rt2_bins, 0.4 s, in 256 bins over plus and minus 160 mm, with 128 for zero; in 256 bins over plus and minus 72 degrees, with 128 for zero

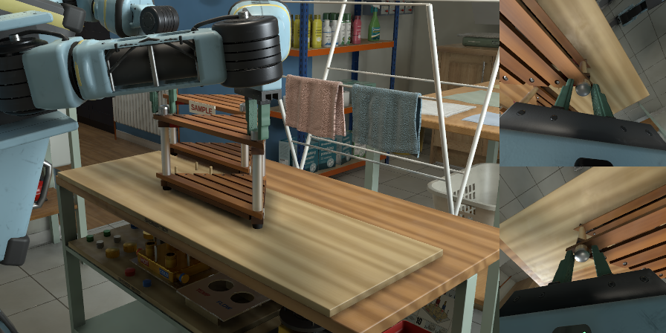R 500 -188 226, 2 0 -100, 5 100 1, 34. L 443 146 226, 0 0 -100, -72 69 0, 34. Base. Camera -150 -1176 510, 51 81 -29, 84 -54 0

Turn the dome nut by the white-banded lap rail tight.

0 128 128 128 128 128 105 255 128 128 128 128 128 105 255 128 128 128
